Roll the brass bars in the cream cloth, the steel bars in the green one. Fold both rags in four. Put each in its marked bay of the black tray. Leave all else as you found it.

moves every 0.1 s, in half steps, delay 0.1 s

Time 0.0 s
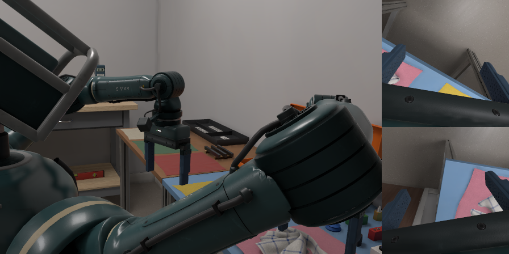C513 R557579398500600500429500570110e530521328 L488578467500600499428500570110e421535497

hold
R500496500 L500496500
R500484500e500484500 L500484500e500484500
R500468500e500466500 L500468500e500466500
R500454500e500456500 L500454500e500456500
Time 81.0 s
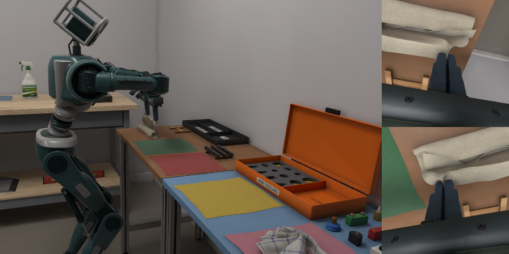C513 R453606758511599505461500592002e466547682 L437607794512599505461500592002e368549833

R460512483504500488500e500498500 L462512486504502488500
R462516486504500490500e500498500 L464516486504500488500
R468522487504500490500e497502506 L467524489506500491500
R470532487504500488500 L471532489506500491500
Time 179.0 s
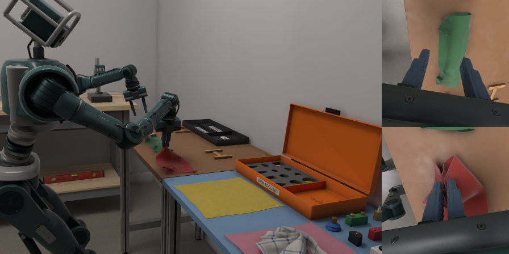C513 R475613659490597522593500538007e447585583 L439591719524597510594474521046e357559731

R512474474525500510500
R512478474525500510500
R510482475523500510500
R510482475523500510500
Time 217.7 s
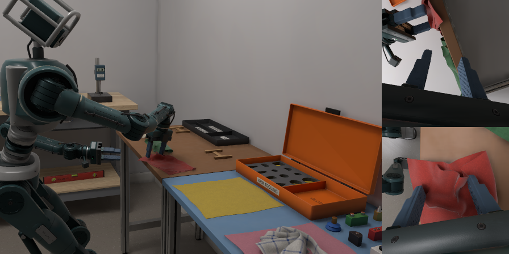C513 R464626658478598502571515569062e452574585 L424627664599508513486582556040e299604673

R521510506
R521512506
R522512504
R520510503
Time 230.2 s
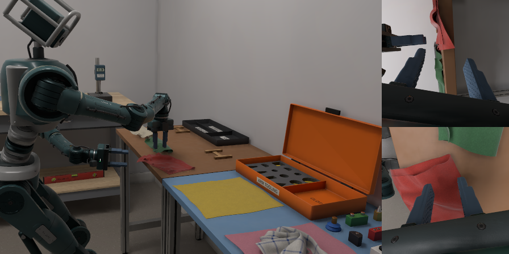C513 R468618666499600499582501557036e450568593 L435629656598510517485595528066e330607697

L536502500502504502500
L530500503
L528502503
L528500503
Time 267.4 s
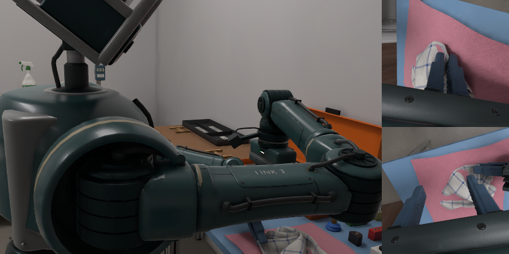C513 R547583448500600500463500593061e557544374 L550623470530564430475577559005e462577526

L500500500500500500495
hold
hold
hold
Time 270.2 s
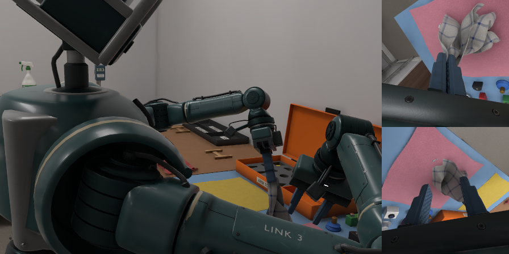C513 R562583431483588544406472520042e556558336 L554581479516589458535535587002e479552527

R517500493515480494500 L503452509515524492500
R517500495515482492497 L503450509513526494500
R517498495518482491497 L503448507513528496500
R517500497517482493500 L501448506513528496500
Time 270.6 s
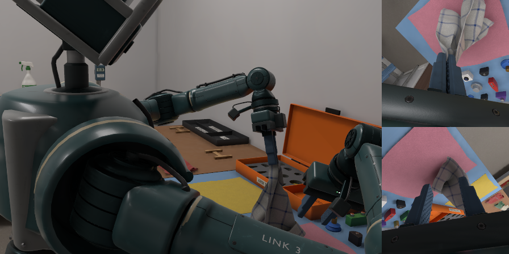C513 R566583430480583552403475502039e555561332 L555570481513593465553523581002e483546524

R519500497517484493500 L499446506513528496500
R519502497516484490500 L499446506511528496500
R519500497516484490500 L501446508511526496500e512458488
R519500497518484491500 L501446508513528494500e510450487
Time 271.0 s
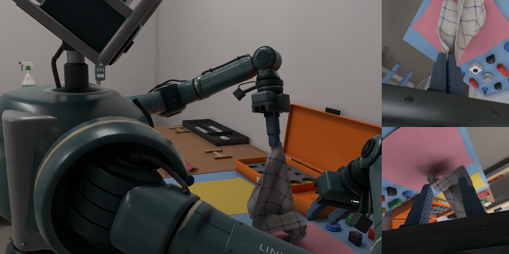C513 R570583429477577560403482486039e553563330 L555558482509595471570515570002e487537521

R519500497518482491500 L501446506513528494500e506446487
R519500497515482492500 L501448506513526496500e505444485
R518500499515484492500 L501446506511528496500e503444482
R518500499518484491500 L499446506511528496500e501446482
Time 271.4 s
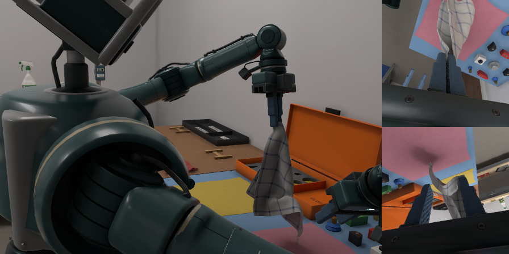C513 R574583429474570566405491472039e552566330 L555546484507597478584506554002e488525518

R519500497518484491500 L499446506513526496500e499446480
R519500497515484492500 L501448508513526496500e500450478
R510502500509490495500 L501470504507516497500e500472486
R502500500 L500490502
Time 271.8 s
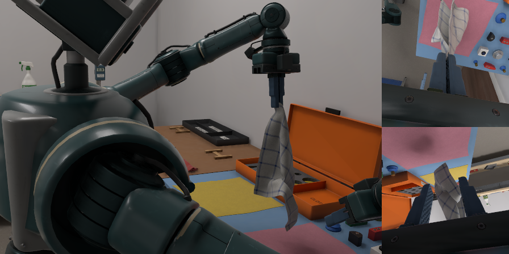C513 R578583428470564570408500461039e552568330 L555536485507599484592500539002e488515514

hold
hold
hold
hold
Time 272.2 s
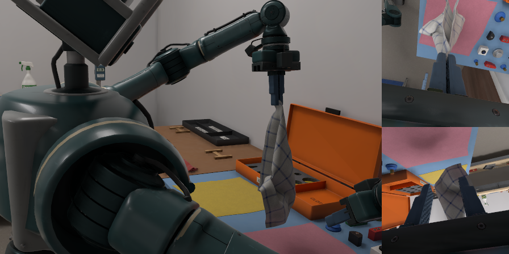C513 R578583428470564570408500461039e552568330 L555536485507598484592500539002e488515514

hold
hold
hold
hold
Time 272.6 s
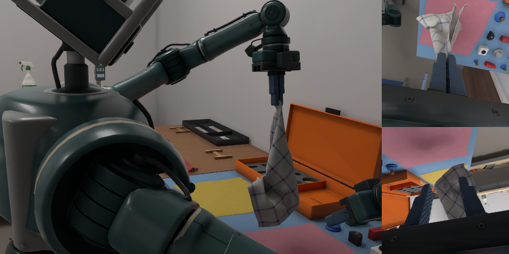C513 R578583428470564570408500461039e552568330 L555536485507598484592500539002e488515514

hold
hold
hold
hold
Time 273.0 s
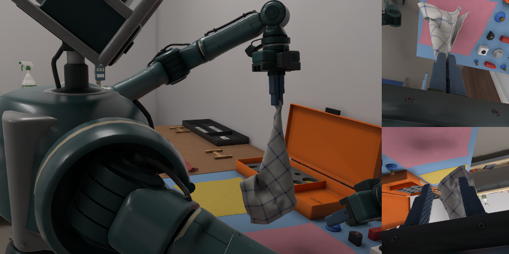C513 R578583428470564570408500461039e552568330 L555536485507598484592500539002e488515514

hold
hold
hold
hold
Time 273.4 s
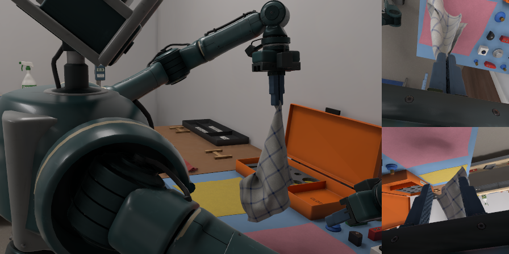C513 R578583428470564570408500461039e552568330 L555536485507598484592500539002e488515514

hold
hold
hold
hold
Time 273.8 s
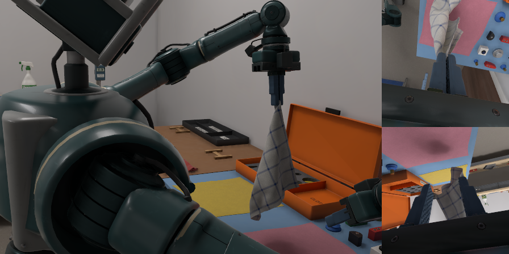C513 R578583428470564570408500461039e552568330 L555536485507598484592500539002e488515514

hold
hold
hold
hold
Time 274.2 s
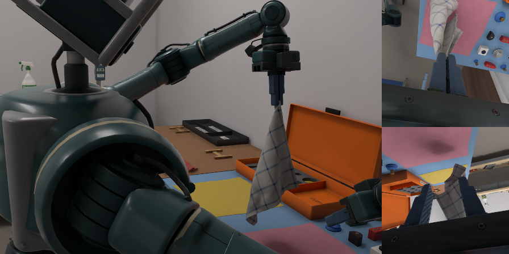C513 R578583428470564570408500461039e552568330 L555536485507598484592500539002e488515514

hold
hold
hold
hold
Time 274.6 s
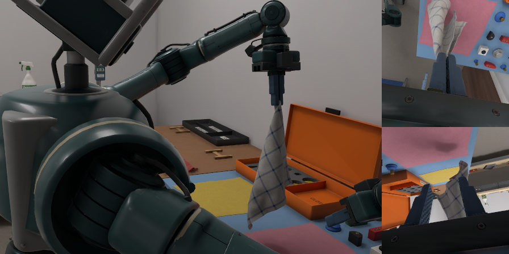C513 R578583428470564570408500461039e552568330 L555536485507598484592500539002e488515514

hold
hold
hold
hold
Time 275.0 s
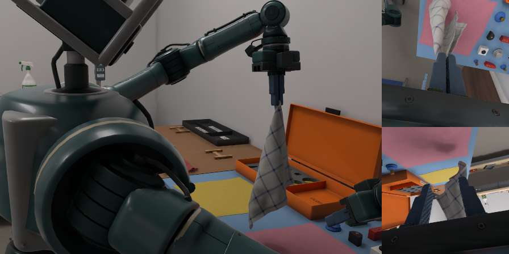C513 R578583428470564570408500461039e552568330 L555536485507598484592500539002e488515514

hold
hold
hold
hold
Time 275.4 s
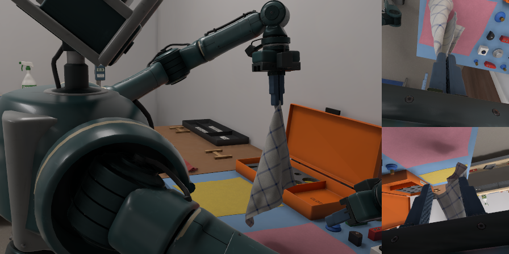C513 R578583428470564570408500461039e552568330 L555536485507598484592500539002e488515514

hold
hold
hold
hold
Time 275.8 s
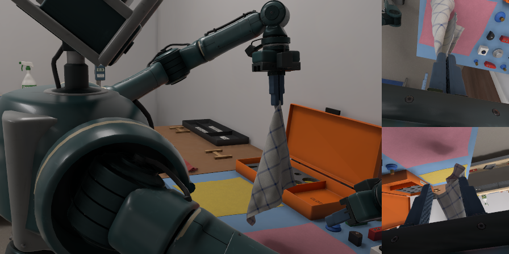C513 R578583428470564570408500461039e552568330 L555536485507598484592500539002e488515514

hold
hold
hold
hold
